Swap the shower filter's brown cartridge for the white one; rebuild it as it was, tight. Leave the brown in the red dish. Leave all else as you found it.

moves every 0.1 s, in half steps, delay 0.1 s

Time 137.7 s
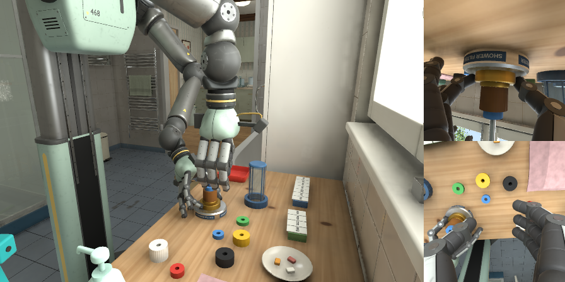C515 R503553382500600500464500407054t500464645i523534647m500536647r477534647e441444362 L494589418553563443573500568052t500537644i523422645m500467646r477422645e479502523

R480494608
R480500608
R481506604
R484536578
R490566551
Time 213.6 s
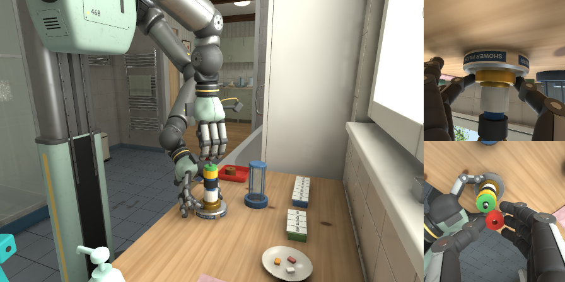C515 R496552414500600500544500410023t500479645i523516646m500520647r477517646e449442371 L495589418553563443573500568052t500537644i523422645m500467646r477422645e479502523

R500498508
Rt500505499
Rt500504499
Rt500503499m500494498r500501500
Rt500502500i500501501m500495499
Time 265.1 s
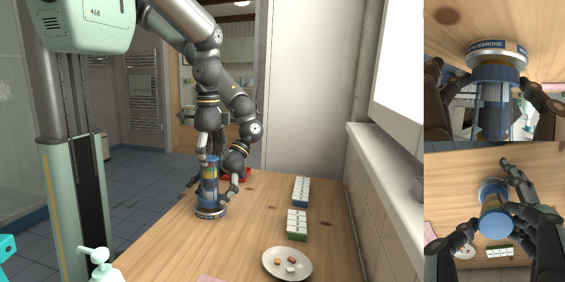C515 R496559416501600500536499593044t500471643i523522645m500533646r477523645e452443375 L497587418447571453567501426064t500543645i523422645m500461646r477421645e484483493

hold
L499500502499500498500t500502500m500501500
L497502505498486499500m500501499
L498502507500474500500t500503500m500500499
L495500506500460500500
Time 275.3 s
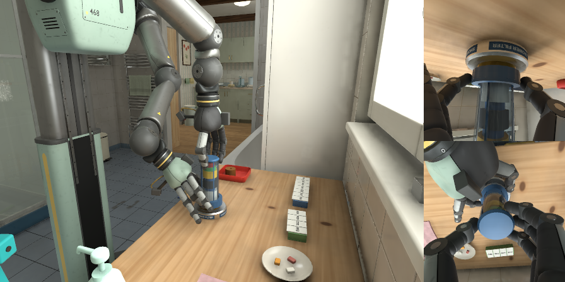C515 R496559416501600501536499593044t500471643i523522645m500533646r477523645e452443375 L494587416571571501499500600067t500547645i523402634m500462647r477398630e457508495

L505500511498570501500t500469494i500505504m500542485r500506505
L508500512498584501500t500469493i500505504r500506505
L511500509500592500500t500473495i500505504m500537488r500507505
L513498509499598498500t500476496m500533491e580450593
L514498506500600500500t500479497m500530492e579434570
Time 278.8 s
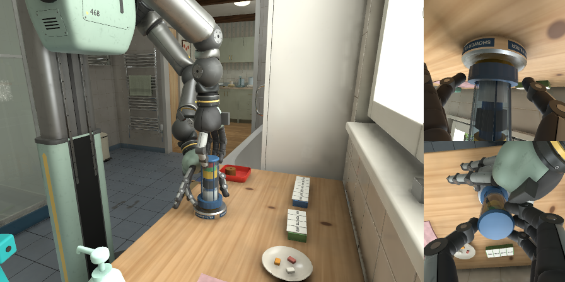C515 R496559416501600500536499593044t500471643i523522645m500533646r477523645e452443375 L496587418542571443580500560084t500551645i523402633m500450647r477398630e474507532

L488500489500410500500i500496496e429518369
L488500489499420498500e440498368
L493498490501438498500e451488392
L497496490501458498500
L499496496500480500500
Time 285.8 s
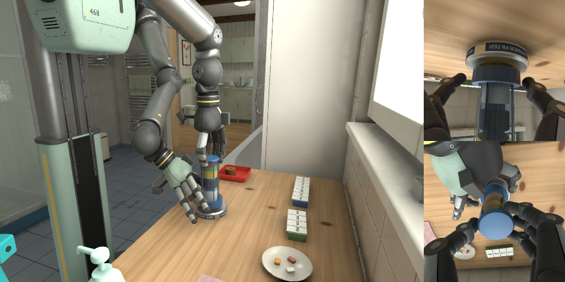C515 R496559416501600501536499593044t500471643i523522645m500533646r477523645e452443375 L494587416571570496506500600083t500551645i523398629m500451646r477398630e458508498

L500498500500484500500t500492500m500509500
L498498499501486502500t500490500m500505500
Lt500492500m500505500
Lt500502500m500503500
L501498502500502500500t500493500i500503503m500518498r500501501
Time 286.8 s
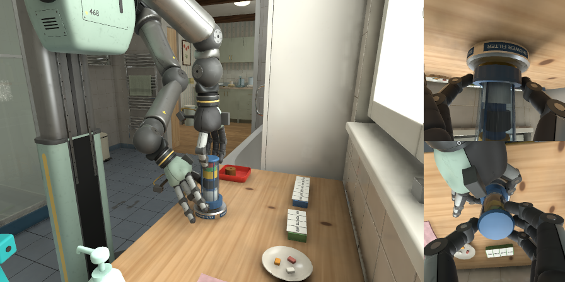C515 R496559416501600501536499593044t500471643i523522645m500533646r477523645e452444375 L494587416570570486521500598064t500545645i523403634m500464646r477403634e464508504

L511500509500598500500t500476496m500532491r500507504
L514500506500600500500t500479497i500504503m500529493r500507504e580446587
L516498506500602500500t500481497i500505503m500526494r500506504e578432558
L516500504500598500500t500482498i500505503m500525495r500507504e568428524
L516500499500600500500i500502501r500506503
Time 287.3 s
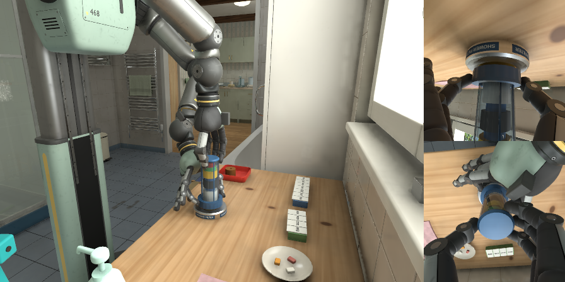C515 R496559416501600500536499593044t500471643i523522645m500533646r477523645e452444375 L494587418532571437589499545065t500545645i523411640m500462646r477414641e485497530

L516500497502602499500i500502501r500503502
L515500495502600499500i500503501r500502501
L513500494501588502500r500502501
L511502495500576500500i500503502r500501500
L507502494501564498500i500504502r500501500
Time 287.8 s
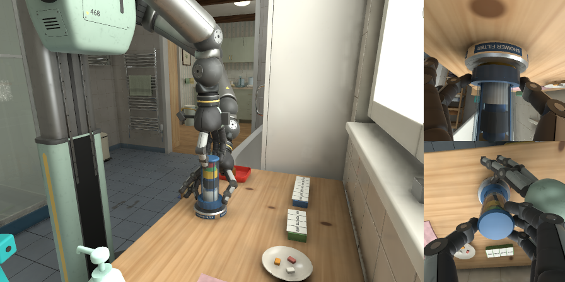C515 R496559416501600500536499593044t500471643i523522645m500533646r477523645e452443375 L496587419475570433594500465065t500544645i523416642m500461646r477418644e495482516

L505502496502552499500
L505500494502538499500i500502500m500527494r500502501
L501498496499518498500i500501500r500502501
Li500502501m500528494
hold
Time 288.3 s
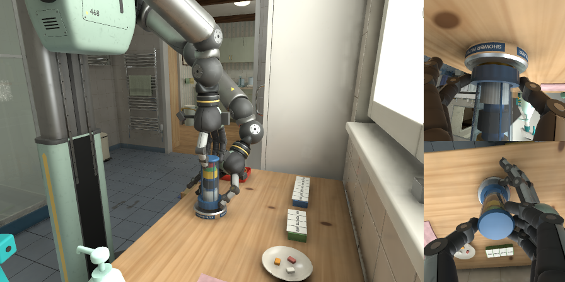C515 R496559416501600501536499593044t500471643i523522645m500533646r477523645e452443375 L497587419447571453567500426065t500543645i523421644m500461646r477421645e484484493

hold
L499502498499504498500t500490499i500501500m500518497
L499500498499508498500t500498500i500499499m500503500
Lt500501500m500500501
L500502500500498500500m500500501
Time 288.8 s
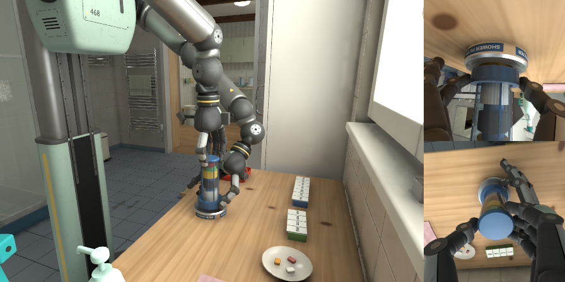C515 R496559416501600501536499593044t500471643i523522645m500533646r477523645e452443375 L498587418446571454565500424066t500543645i523423645m500460646r477422645e480486491

L499502502500486500500t500501500m500501500
L495500504500476500500t500501500m500501500
L495496504499464498500t500504500m500497500
L493496504499448498500t500508500i500490495m500492499r500489494
L493494504498438501500t500508500i500483490r500486492
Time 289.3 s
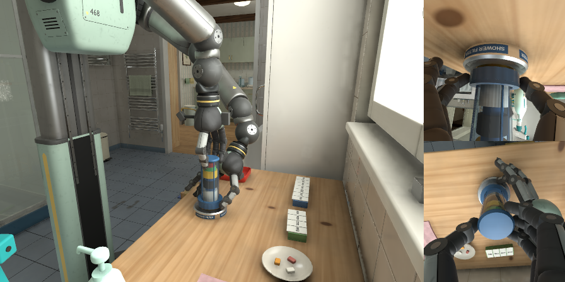C515 R496559416501600501536499593044t500471643i523522645m500533646r477523645e452443375 L497588418454571446576500436070t500545645i523421644m500457647r477422645e489483502

L490496503498424501500t500505500i500485491m500495500r500486492
L489498499500412500500t500501500i500487491r500487491
L489498499500406500500i500491493r500488491
L487500498498404499500i500493494
L488500495498404499500i500495496r500494495
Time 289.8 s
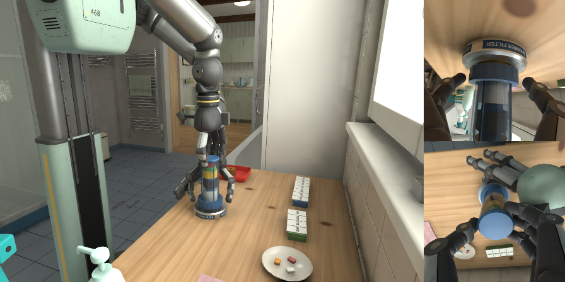C515 R496559416501600500536499593044t500471643i523522645m500533646r477523645e451443375 L496587418503571430600500505084t500552645i523403633m500450647r477404634e489493532

L488502493500404500500e430564467
L487502491500404500500e429556429
L486502489500402500500e423546398
L486502489502406499500e423530377
L490500488501416498500
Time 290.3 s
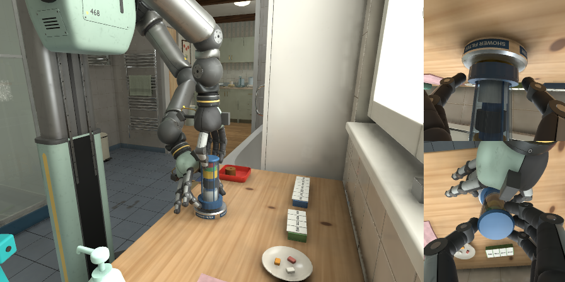C515 R496559416501600501536499593044t500471643i523522645m500533646r477523645e452443375 L495587417557571459557501582083t500551645i523397629m500450647r477398629e470509522

L490500488499432498500
L493498492499452498500
L495498497501474498500
hold
L501498502500498500500
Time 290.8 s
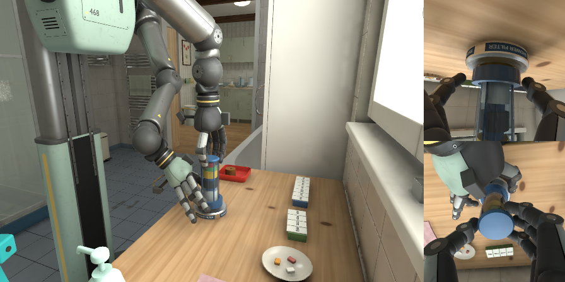C515 R496559416501600501536499593044t500471643i523522645m500533646r477523645e452443375 L494587416571571496506500600083t500551645i523398629m500450647r477398629e456509498

L502498499
hold
hold
hold
Le513496502
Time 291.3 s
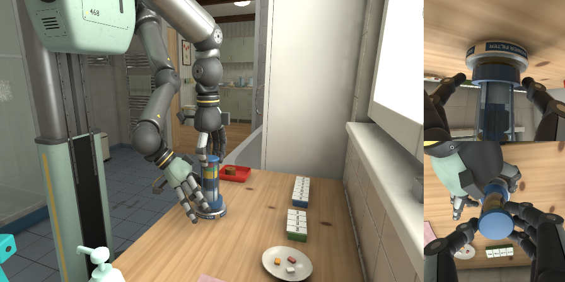C515 R496559416501600501536499593044t500471643i523522645m500533646r477523645e452443375 L494587416571571496505500600083t500551645i523398629m500450647r477398629e456509498

hold
L502500501500492500500t500496500m500504500e503492489
L500500500500484500500t500493500m500508500e491490476
L499500498500488500500t500490500m500511500
Lt500495500i500501501r500501501
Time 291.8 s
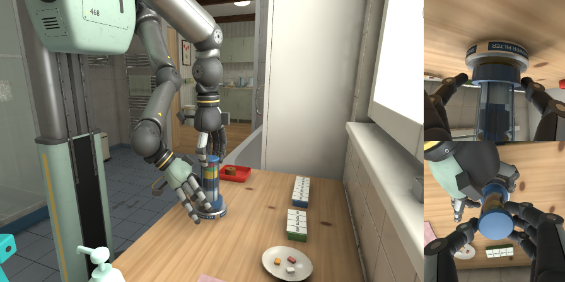C515 R496559416501600501536499593044t500471643i523522645m500533646r477523645e452443375 L494587416571570501498500600075t500547645i523398629m500455647r477398629e457508495

Lt500486499i500505504m500522497r500505504
L500498500t500474496i500506505m500537490r500506505
L501498502500512500500t500468493i500506505m500543485r500506505
L501498504500530500500t500471494i500506505m500539487r500506505
L504500505498554501500t500469493i500506505r500506505
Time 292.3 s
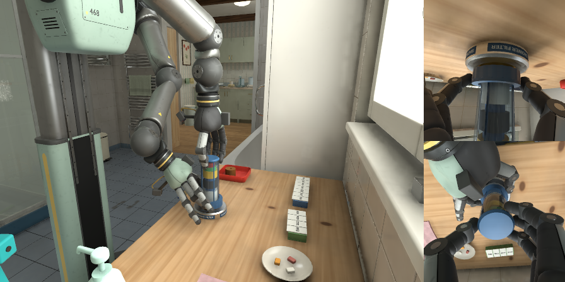C515 R496559416501600501536499593044t500471643i523522645m500533646r477523645e452443375 L494587416571571500501500600064t500544645i523403633m500463647r477403633e457508496

L507500508498576501500t500473495i500507505m500532491r500507505
L509498508500588500500t500477496i500507504m500527493r500507505
L511498507500598500500t500480497i500505503m500524495r500504503e585464610
L512498505498600501500t500481498i500506503m500522496r500504502e583446588
L514498504498600501500t500482498i500507504r500501501e577436561
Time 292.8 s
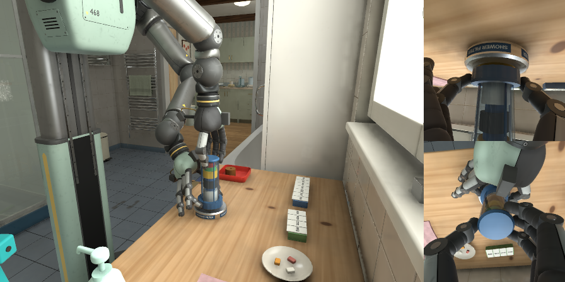C515 R496559416501600500536499593044t500471643i523522645m500533646r477523645e452444375 L494588418549571449572499570064t500544645i523412640m500462646r477411640e476505522

L513500502500600500500m500522496e567432528
L515500500500602500500i500506503r500502501e560430492
L514500498501600502500t500482498m500523495r500501500
L513502496502600501500
L511502495502590499500t500482498i500502501m500525495r500502501
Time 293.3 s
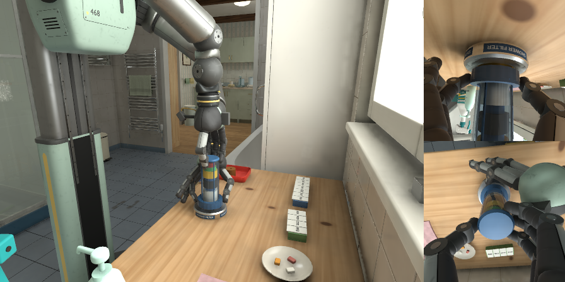C515 R496559416501600500536499593044t500471643i523522645m500533646r477523645e452443375 L496588419489571430599500484065t500543645i523420644m500460646r477414642e493487527

L507502496500576500500r500504502
L505502496500564500500
L505502496502552499500
L503502497502540499500i500501500r500503501
L501500498502522499500
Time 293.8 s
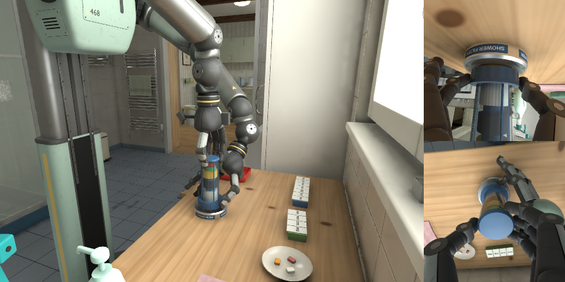C515 R496559416501600501536499593044t500471643i523522645m500533646r477523645e452443375 L497588418452570448574500432065t500542645i523422645m500460646r477417643e489482499

L500498500m500525495r500503501
L498500501499502498500t500484498m500526495r500503501
hold
L498500501500500500500t500487499m500522497
L501500502500502500500t500495500m500508500r500499500
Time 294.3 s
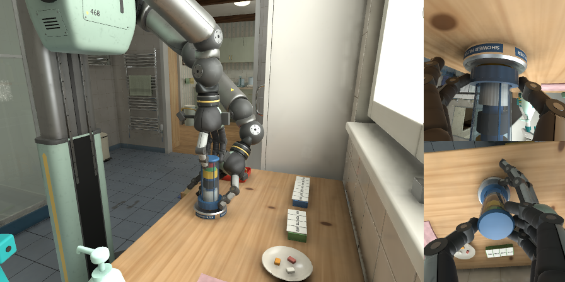C515 R496559416501600501536499593044t500471643i523522645m500533646r477523645e452443375 L498588418447571453566500425065t500542645i523423645m500460646r477422645e482485492

L501498502500506500500t500500499m500500501
Lt500501500m500499500
L499500502
L499502504500488500500m500500499
L495500506500476500500t500502500m500499500
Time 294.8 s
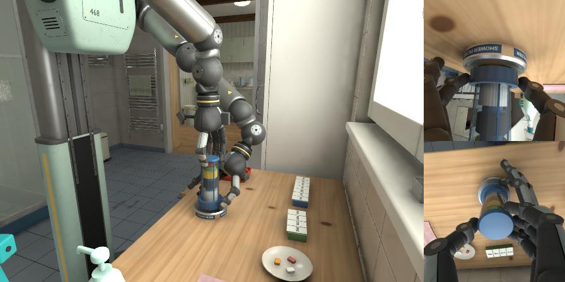C515 R496559416501600501536499593044t500471643i523522645m500533646r477523645e452443375 L498588418446571454565500424069t500544645i523423645m500457647r477421645e477488489

L495494506499466498500t500506500i500493497m500494500r500493496
L493496504499454498500t500508500i500484491m500493500r500486492
L492496502500446500500i500483491m500495500r500484490e534506607
L490496501498436501500t500504500i500485490r500487491
L487498500498418501500i500488491r500489492
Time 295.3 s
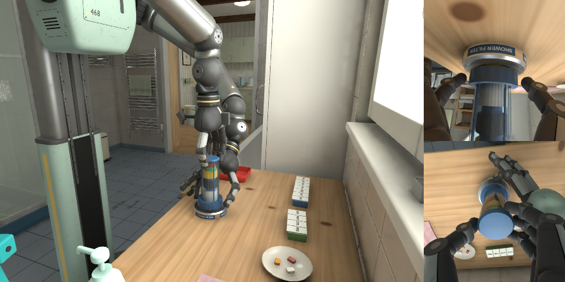C515 R496559416501600501536499593044t500471643i523522645m500533646r477523645e452443375 L497588418470571436590500457082t500550645i523407637m500451647r477408637e493484513

L489498499498408501500i500495495r500492494
L487498500498404501500i500494495
L489500497500402500500r500498498e441566520
L488502493499402498500i500495495e434566480
L487502491499402498500e426564447
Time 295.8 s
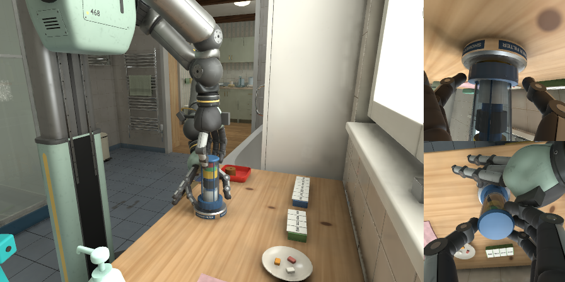C515 R496559416501600500536499593044t500471643i523522645m500533646r477523645e451443375 L496587418529571436591500541083t500552645i523400631m500451647r477399630e484498533

L487502491500402500500i500498498r500497497e422556415
L488502489500404500500i500496496e423538389
L488502489500410500500i500496496
L491500490501426498500
L493498490501442498500i500496496
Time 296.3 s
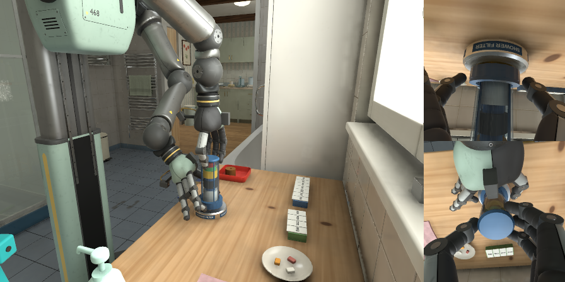C515 R496559416501600501536499593044t500471643i523522645m500533646r477523645e452443375 L495588417567571480527501596083t500551645i523401632m500451647r477400631e465510512

L496498495501464498500i500496496
L498498499500486500500i500496496
hold
hold
hold
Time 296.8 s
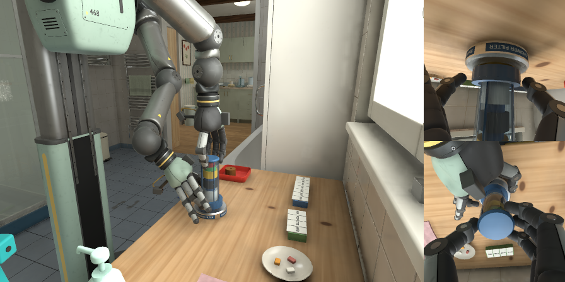C515 R496559416501600501536499593044t500471643i523522645m500533646r477523645e452443375 L494587416570571496505500600083t500551645i523401633m500451647r477400631e456509498

Li500496496
L500500500e508496500
Le515492500
L501500502500496500500t500497500m500503500r500498498
L501500502500486500500t500493500m500506500
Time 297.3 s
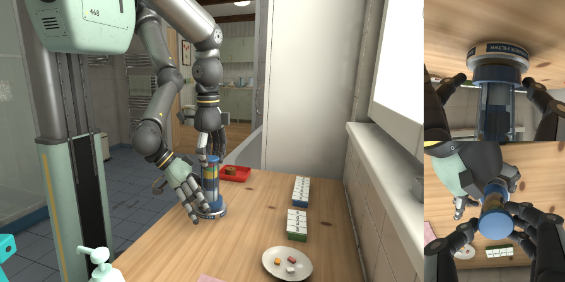C515 R496559416501600501536499593044t500471643i523522645m500533646r477523645e452443375 L494587416571571496505500600083t500551645i523402633m500451647r477399631e458508498

L499500502500484500500t500490500m500510500
Lt500498500i500496496m500504500
Lt500489499i500498498m500518498r500500499
Lt500478497i500501500m500533492r500502502
L501498502500508500500t500467493i500503503m500545484r500505504
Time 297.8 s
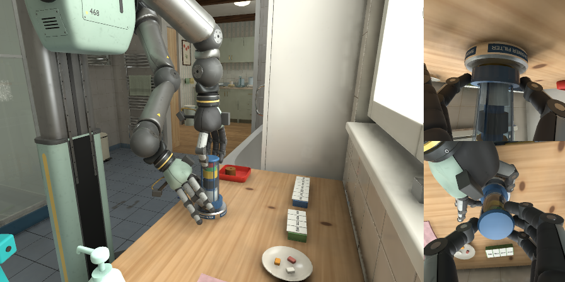C515 R496559416501600501536499593044t500471643i523522645m500533646r477523645e452443375 L494588416571571502497500600067t500545645i523403634m500460646r477402633e456508495

L501498504500522500500t500470494i500504503m500542486r500505504
L502498506500544500500t500468493i500504503m500542486r500506504
L504500507500566500500t500472494i500504503m500536489r500505504
L507500508500584500500t500476496i500505503m500532492r500504503
L509498510500594500500t500478497i500503502m500528494r500505503
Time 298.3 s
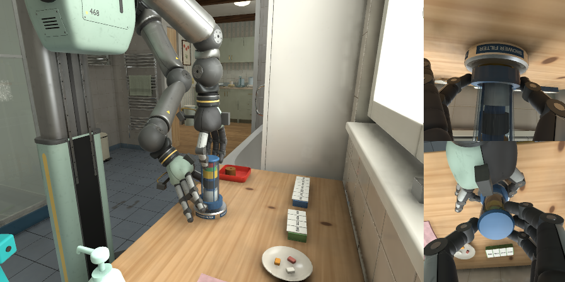C515 R496559416501600501536499593044t500471643i523522645m500533646r477523645e452443375 L494588417566571475535500594064t500544645i523409638m500462646r477409639e465508508

L511498507500600500500t500480497m500526494r500503502
L512498505500602500500t500481498i500503502m500525495r500501501
L513498502500600500500i500503502r500502501e573434541
L513500502500600500500i500502501m500525495r500501500e568428505
L515500500501602502500m500526495r500500499
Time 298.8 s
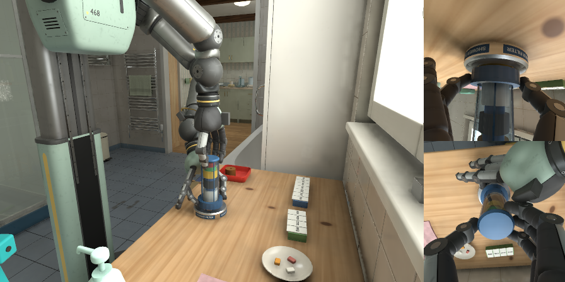C515 R496559416501600500536499593044t500471643i523522645m500533646r477523645e452443375 L495588419521570432596499529065t500543645i523413641m500461646r477413642e485497532

L514500498502602501500
L511502497502592499500i500502501
L509502495502580499500
L507502496502570499500
L505502496500556500500i500503501
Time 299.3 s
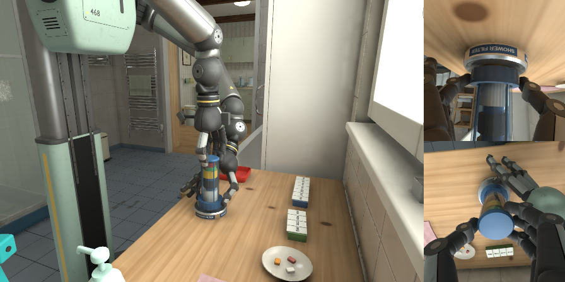C515 R496559416501600501536499593044t500471643i523522645m500533646r477523645e452443375 L497588419463571440585500447065t500543645i523415642m500460646r477417643e494483514

L504502499500542500500
L502500499502530499500
L500498500501514498500i500504502
L500500500499504498500
hold
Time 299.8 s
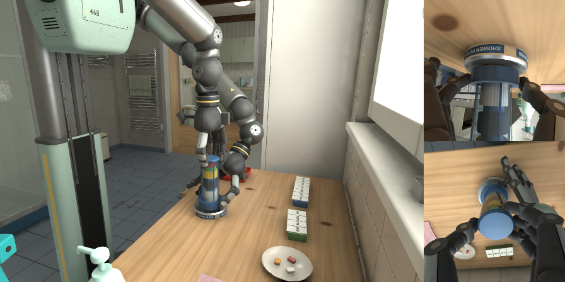C515 R496559416501600501536499593044t500471643i523522645m500533646r477523645e452443375 L498588418447571453567500426065t500543645i523419644m500460647r477417643e482485492

hold
L498500501
hold
hold
L501500502500502500500t500489499m500517498r500497498e483512491
